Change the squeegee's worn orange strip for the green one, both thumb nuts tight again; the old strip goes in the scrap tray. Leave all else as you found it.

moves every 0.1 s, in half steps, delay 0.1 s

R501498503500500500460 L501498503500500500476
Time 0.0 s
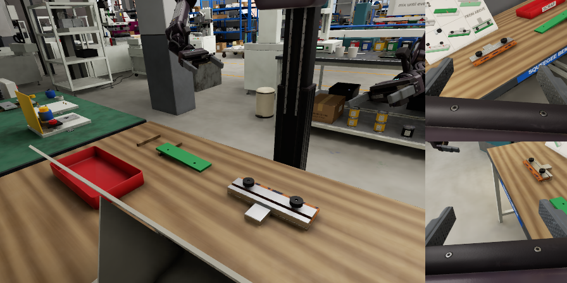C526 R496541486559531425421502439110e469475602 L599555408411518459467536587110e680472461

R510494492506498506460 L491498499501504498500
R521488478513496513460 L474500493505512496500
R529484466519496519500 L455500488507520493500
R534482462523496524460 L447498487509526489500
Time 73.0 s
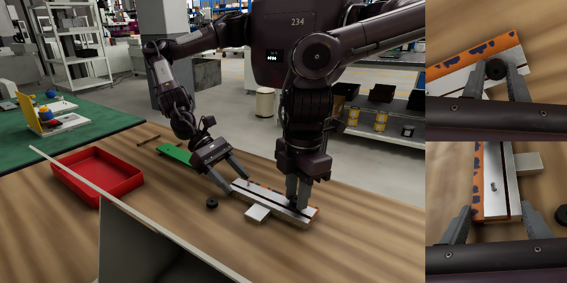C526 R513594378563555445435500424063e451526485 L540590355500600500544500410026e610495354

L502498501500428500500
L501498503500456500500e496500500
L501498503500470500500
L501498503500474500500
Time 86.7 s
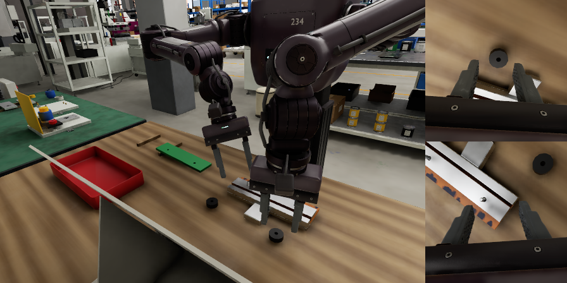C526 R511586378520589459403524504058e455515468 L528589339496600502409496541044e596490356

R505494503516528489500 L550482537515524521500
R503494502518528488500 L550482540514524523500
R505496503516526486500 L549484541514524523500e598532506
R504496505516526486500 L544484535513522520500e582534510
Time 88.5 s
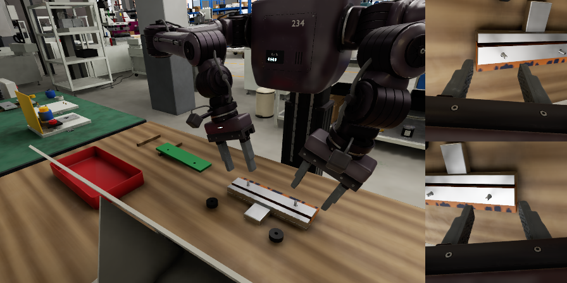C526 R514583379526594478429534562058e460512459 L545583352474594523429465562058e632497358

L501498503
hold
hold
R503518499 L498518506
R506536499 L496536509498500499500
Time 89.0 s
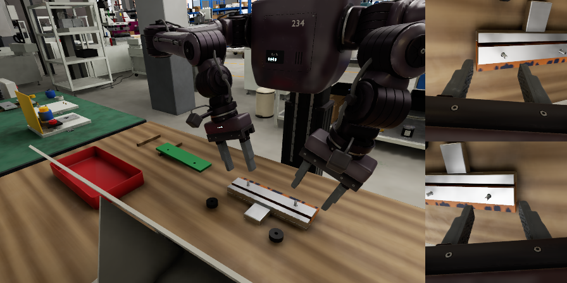C526 R514584379526594477429534562058e460512459 L545584352474594523429465562058e633497358

R506538499 L495538508
R505530496 L495528508
R509518497 L492516512
R513504494 L490504512
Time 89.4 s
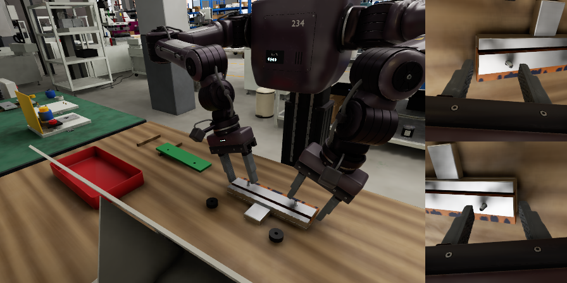C526 R515592378526594478429534562058e461516458 L544592353474594522429466562058e630500357

hold
L496496507
hold
hold
R504484498 L496484507e491490499
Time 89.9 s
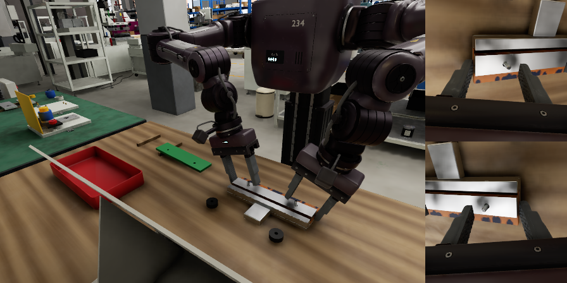C526 R516592377525594478429533562059e463517456 L543592354475594522429467562059e629500356

R504472498 L496472507
R506466499 L496468507
R504468500 L496468507
R506468499 L496468507
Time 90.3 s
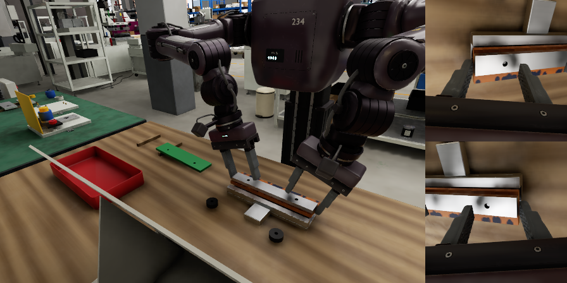C526 R516587377525594478429533562059e462514456 L543587354475594522429467562059e630498357

R506470499 L496470507
R506480499 L497480505
hold
hold
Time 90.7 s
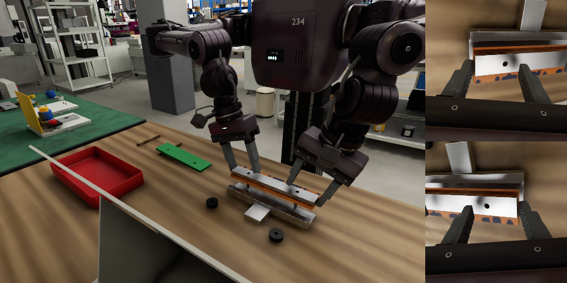C526 R516583377525594478429533562059e462512456 L543583354475594522429467562059e631496357

R528496511 L520496517
R554496523 L544496531
R570494531 L562496537
R576496533 L567498541
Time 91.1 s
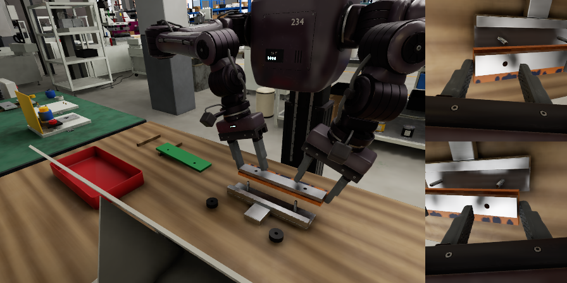C526 R523583381525594478429533562059e463512456 L550583357475594521429467562059e636498359

R567508529 L559508538
R552520522 L543520530
R533534515 L523536520
R517540506 L508542513
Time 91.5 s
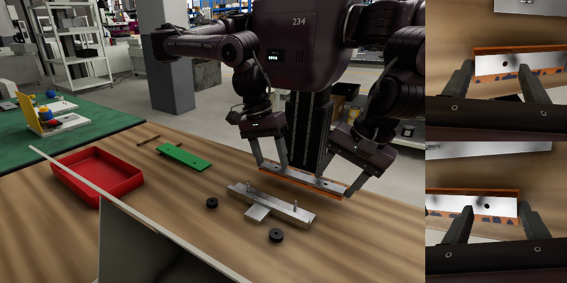C526 R535587387524595478429533562060e465515453 L562587363475594521429467562059e649503365

R509534501 L502536508
R506522499 L498522506
R507510500 L497510508
hold
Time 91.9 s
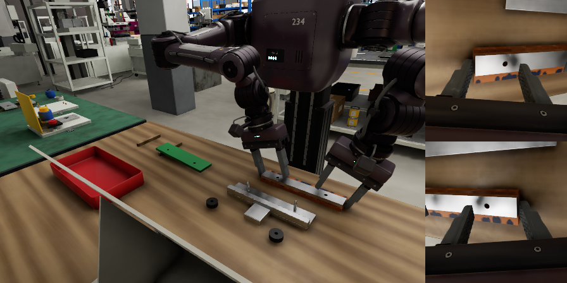C526 R536594387525594478429533562059e466520453 L563594363475594522429467562059e649505365

hold
hold
R497492505 L504492498
R488484511497500498508 L509484494501502503486
R480466516496494502500 L507472497497506505500
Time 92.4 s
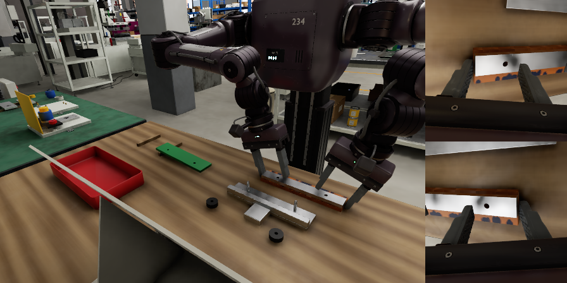C526 R536594387525594478429533562058e466520453 L563594363475594522429467562058e650505365

R476454518494488506500 L498464503493514507500
R465464520491480511500 L491472506488522511500
R454480523489474514500 L488486507486526515500
R450488525486470515500 L486494507485528516500
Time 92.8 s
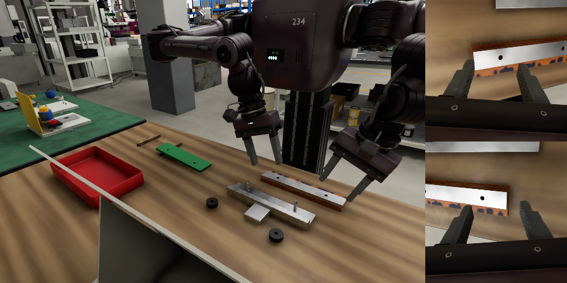C526 R530586391523594476422533553067e461515458 L563588363471594520438466571048e653506368

R450490525486470515500 L486496510485528516500
R452490526484470514500 L488498511485528516500
R452492526482470512500 L487498508485528516500
R452494526482470510500e472490570 L487500508483528515500
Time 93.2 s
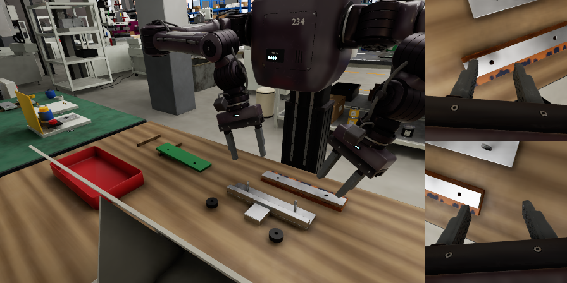C526 R519584396519593470409528530067e455512469 L560587364464592516459469586045e657508370

R453496525481470507500 L487500508483528515500
R453496525481472507500 L486498510485528516500
R453498525480472506500 L486498510485528516500
R453498525480470506500 L488498511486528517500
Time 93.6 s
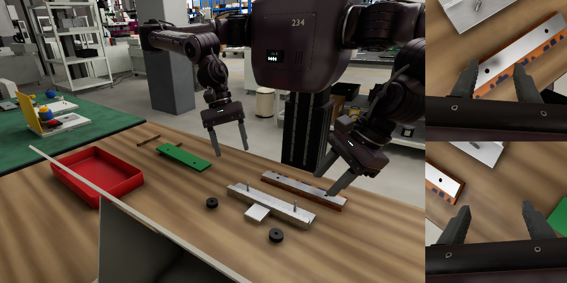C526 R509583401520590461403524505067e449511486 L557587366456589513483477596045e659510373

R453496525480470506500 L488498511490528520500
R455498526478470505500 L487496513496528521500
R455500526478470505500 L487496513500528522500
R455500526479470503500 L487498513499528523500
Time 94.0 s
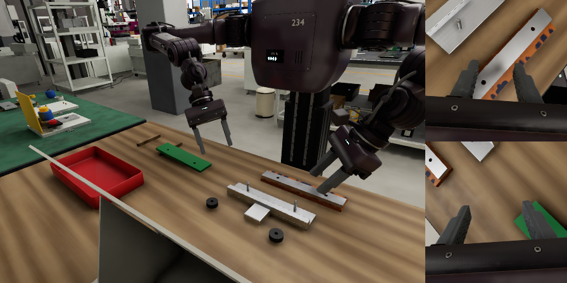C526 R498583406527584452404519479067e448513506 L555587368447583518507483598045e662512375

R456500524480470501500 L489496514499528523500
R458502525478470500500 L489496514502528523500
R457504527478470500500 L489496514502528523500
R457506527479472499500 L489496514500528522500
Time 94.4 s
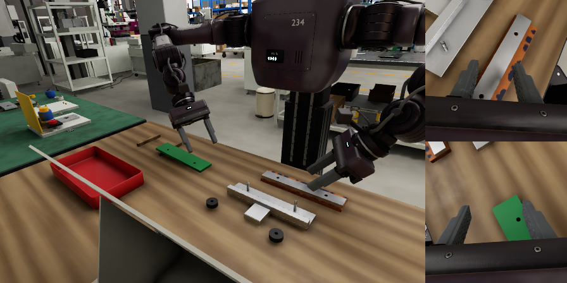C526 R488583411537576447411512455067e450514521 L552587371438572531531486594045e662512375

R459506526479470496500 L489496514500528522500
R459506526479470496500 L490496515502528523500
R459508526481472497500 L490498515502528523500
R467508522483476496500 L491498513500524522500
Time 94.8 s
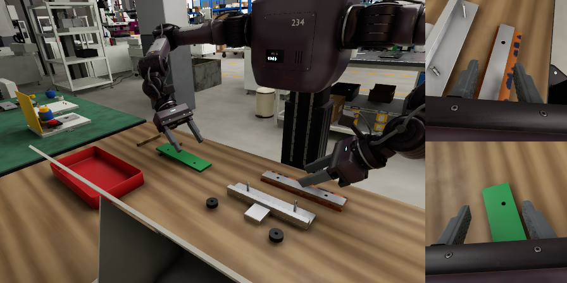C526 R479585417551566445424505435067e453515528 L549586374435561545552493585045e659511372

R477506516489482495500e494496487 L495496511499520516500
R489502510494490498500 L498496506499512509500
R498498503497496501500
R502500504
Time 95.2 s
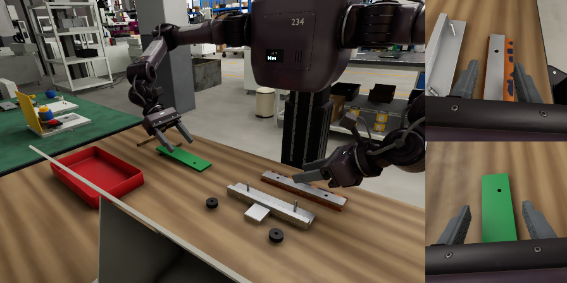C526 R473586420560560447434500425067e452514527 L547586375436554555565500576045e655510369

hold
L502500501
R500514500 L502512501
R500526500 L502524501502500501500
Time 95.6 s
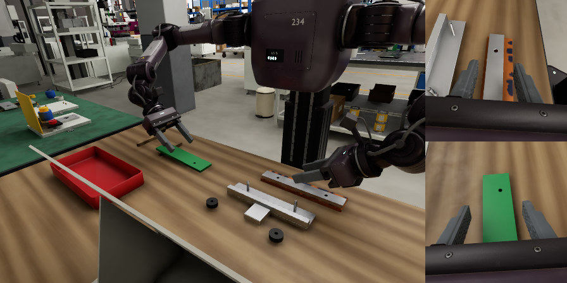C526 R473586420560560447434500425067e452514527 L548586376436553555565500576045e655511369

R502530501499500497500 L502528501
R503526499 L502526501
R502516501 L502516501
hold
